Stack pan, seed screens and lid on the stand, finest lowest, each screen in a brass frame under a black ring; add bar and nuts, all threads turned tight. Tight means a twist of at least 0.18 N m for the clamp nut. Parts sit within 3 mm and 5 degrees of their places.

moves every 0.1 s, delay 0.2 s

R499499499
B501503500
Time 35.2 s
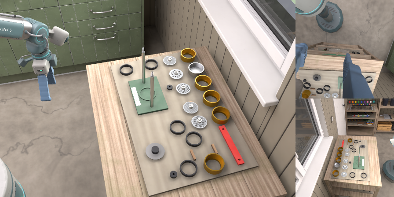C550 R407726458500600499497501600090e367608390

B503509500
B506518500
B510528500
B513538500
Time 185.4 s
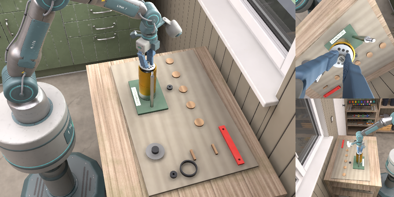C550 R504742503500600500567500575019e425631473

R500504501
R501503501
R500503500
R499504499501501499500
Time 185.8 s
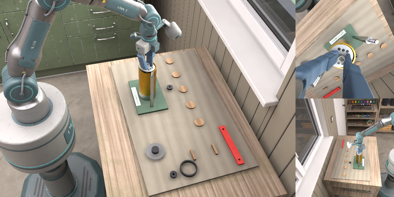C550 R504744503500600500567500575019e426632473

R499504499
R499504499501500499500
R499505499501500499500
R499505499502500499500
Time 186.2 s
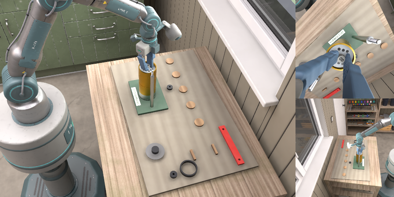C550 R504747503501600501567499574019e427632473

R500504499
R499504499501500498500
R499503499
hold
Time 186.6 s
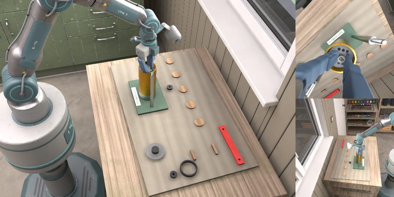C550 R504749503502600502567497574019e427632473

hold
R499498500
R499498500500500500510
R499498500501500500503
hold
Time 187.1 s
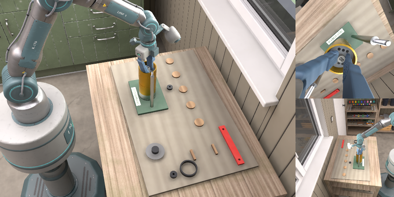C550 R504750503503600503567496574019e427632473

R499496499500500500500
R499494499
R499489500
R499484500
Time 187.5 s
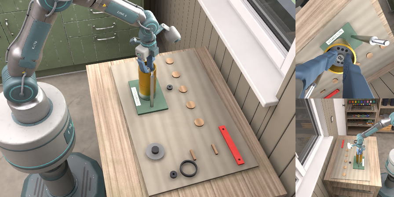C550 R504750503503600503567495574022e427632473

R499480499
R499478498
R502475497
R506474495500499500500
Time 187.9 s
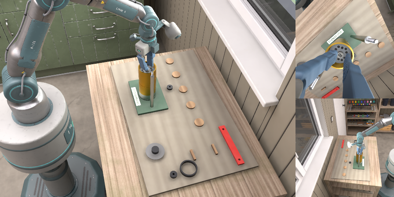C550 R504743503503600503567496574022e424630472

R515482489
R524491483500498500497
R533502474500497500500
R536508468500496500500
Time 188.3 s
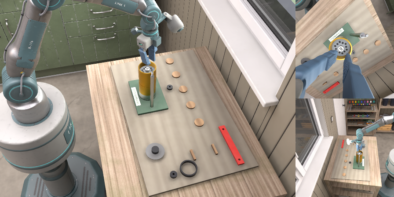C550 R509735501503600503566496575022e425631470

R533515461500496500500
R528518456500496500500
R521519451500496499500
R517520449499496499500
